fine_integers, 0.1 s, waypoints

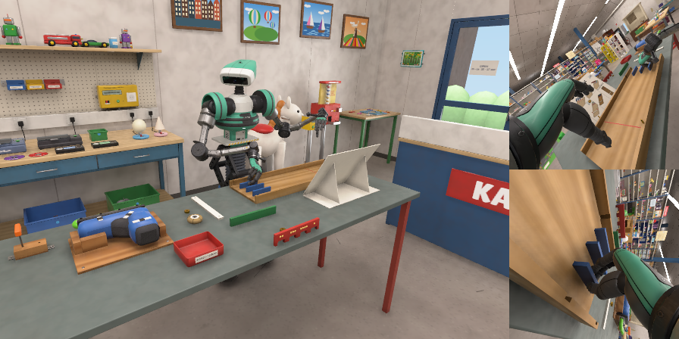R 441 -239 37, -3 -62 -79, 100 -3 -2, 5, tips 14 36 124, 23 57 126, 6 56 126, -10 43 56, -22 42 51. L 397 364 241, 32 -47 -82, -47 67 -57, 96, tips 15 12 123, 21 -106 124, 4 -106 125, -13 -107 122, -28 -104 102. Base. Camera 1751 -1271 697, -73 60 -33, 63 78 2
44092,-23866,3678,18657,18287,-6587,525,1388,3611,12446,2302,5658,12565,621,5615,12575,-1037,4305,5570,-2191,4167,5096,39658,36374,24128,-8472,27108,-8495,9600,1508,1200,12308,2110,-10567,12423,399,-10620,12530,-1254,-10691,12154,-2811,-10439,10221,0,0,0

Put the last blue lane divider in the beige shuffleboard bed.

44035,-23841,3577,18678,18304,-6488,0,1385,3911,12346,2302,5456,12464,621,5416,12475,-1060,4338,5548,-2138,4122,5147,39670,36362,24152,-8560,27072,-8529,9600,1505,1195,12310,2112,-10562,12425,399,-10616,12531,-1257,-10692,12153,-2813,-10437,10222,17,-46,7
